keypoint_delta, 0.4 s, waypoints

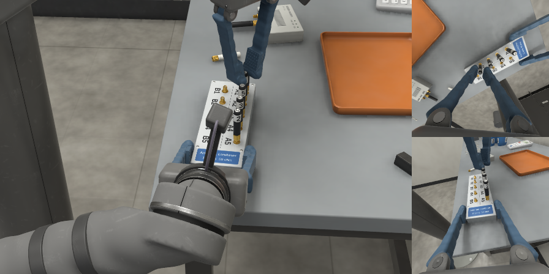R 10 580 671, 13 42 90, 99 0 -15, 69. L 50 519 790, 0 100 0, -77 0 -64, 13. Camera 604, -1 63 78, 100 1 0

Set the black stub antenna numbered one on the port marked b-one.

R500500500509500498490500501 L500500500510500508490500492
